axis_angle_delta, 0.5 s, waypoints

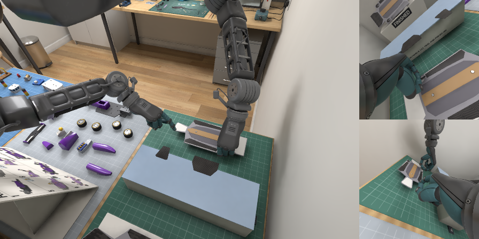R 199 -56 901, 19 -1 -98, 98 -7 19, 0, tips 33 78 95, 29 110 121, 6 40 64, -10 38 58. L 454 -56 889, 3 11 -99, 1 99 11, 0, tips 17 -40 106, 19 -52 108, 6 -43 71, -10 -40 63. Base. Camera 468 -461 1470, -27 62 -74, 92 38 -2

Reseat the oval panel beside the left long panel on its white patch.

right position: 0.0 0.0 0.0; thumb: 0.0 0.0 0.0; index: 0.0 0.0 0.0; middle: 0.0 0.0 0.0; ring: 0.0 0.0 0.0
left position: 0.6 0.2 0.3; rotation: 0.91 -0.40 -0.07 19.9; thumb: 0.0 -0.1 -0.1; index: 0.0 0.1 -0.1; middle: 0.0 0.0 0.0; ring: 0.0 0.0 0.1
base: 0.0 0.0 0.0
